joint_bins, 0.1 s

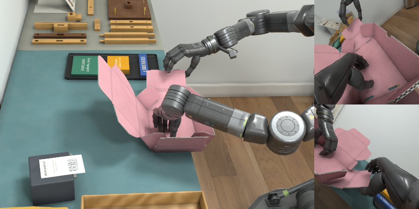R joints 48 60 -47 122 16 -44 55, 561 -208 875, 55 16 -82, 78 23 58, 59, tips 15 9 124, 21 83 125, 4 83 125, -12 83 122, -27 85 109. L joints 80 15 -62 51 93 -77 -62, 616 47 798, 1 0 -100, -1 100 0, 47, tips 15 -16 125, 21 -77 125, 4 -78 125, -12 -78 122, -28 -80 109. Torso joints 192. Base. Camera 868 1265 1722, -14 -82 -55, -99 13 5

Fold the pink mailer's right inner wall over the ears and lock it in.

138 116 127 130 131 112 125 151 128 128 128 128 128 128 128 128 128 128 128 128 128 128 128 128 128 128 128 128 128 128 78 128 128 128 128 128 128 128 128 128 128 128 128 128 128 128 128 128 128 128
